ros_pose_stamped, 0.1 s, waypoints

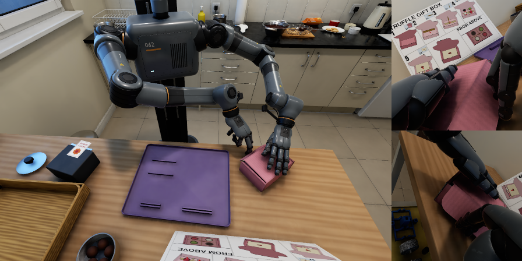R 460 220 891, -1 -2 -100, 94 35 -2, 96, tips 17 -13 122, 29 106 124, 6 106 125, -13 40 67. L 559 301 885, 12 -30 -95, -86 44 -24, 27, tips 58 -103 74, 33 -140 99, 6 -154 100, -22 -144 97. Camera 884 -88 1481, -66 18 -73, 27 96 -1
right_pose: {position: {x: 0.4603, y: 0.2201, z: 0.8906}, orientation: {x: -0.572, y: -0.820, z: 0.010, w: 0.000}}
right_gripper: {position: 0.0960}
right_thumb: {thumb_x: 0.0173, thumb_y: -0.0130, thumb_z: 0.1219}
right_index: {index_x: 0.0290, index_y: 0.1058, index_z: 0.1235}
right_middle: {middle_x: 0.0056, middle_y: 0.1061, middle_z: 0.1248}
right_ring: {ring_x: -0.0131, ring_y: 0.0401, ring_z: 0.0668}
left_pose: {position: {x: 0.5587, y: 0.3006, z: 0.8853}, orientation: {x: 0.505, y: -0.848, z: 0.160, w: 0.027}}
left_gripper: {position: 0.0272}
left_thumb: {thumb_x: 0.0576, thumb_y: -0.1034, thumb_z: 0.0739}
left_index: {index_x: 0.0330, index_y: -0.1403, index_z: 0.0986}
left_middle: {middle_x: 0.0056, middle_y: -0.1540, middle_z: 0.1002}
left_ring: {ring_x: -0.0219, ring_y: -0.1445, ring_z: 0.0971}

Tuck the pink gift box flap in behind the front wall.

right_pose: {position: {x: 0.4657, y: 0.2217, z: 0.8964}, orientation: {x: -0.572, y: -0.820, z: 0.009, w: 0.000}}
right_thumb: {thumb_x: 0.0174, thumb_y: -0.0125, thumb_z: 0.1216}
right_middle: {middle_x: 0.0056, middle_y: 0.1069, middle_z: 0.1246}
right_ring: {ring_x: -0.0127, ring_y: 0.0399, ring_z: 0.0676}
left_pose: {position: {x: 0.5552, y: 0.2995, z: 0.8983}, orientation: {x: 0.512, y: -0.840, z: 0.143, w: 0.108}}
left_gripper: {position: 0.0262}
left_thumb: {thumb_x: 0.0575, thumb_y: -0.1036, thumb_z: 0.0738}
left_index: {index_x: 0.0330, index_y: -0.1423, index_z: 0.0966}
left_middle: {middle_x: 0.0056, middle_y: -0.1514, middle_z: 0.1035}
left_ring: {ring_x: -0.0217, ring_y: -0.1436, ring_z: 0.0979}
